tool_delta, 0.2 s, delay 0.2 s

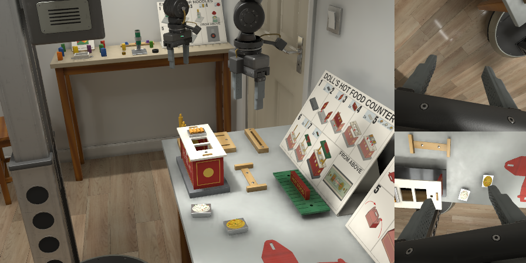R 112 385 1015, 0 100 0, 49 0 -87, 80. L -88 450 1612, 0 100 0, -65 0 -76, 68. Base. Camera 691, -2 42 91, 100 4 0

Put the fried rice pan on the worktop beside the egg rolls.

R457496563500500467500 L501500500 B500500500
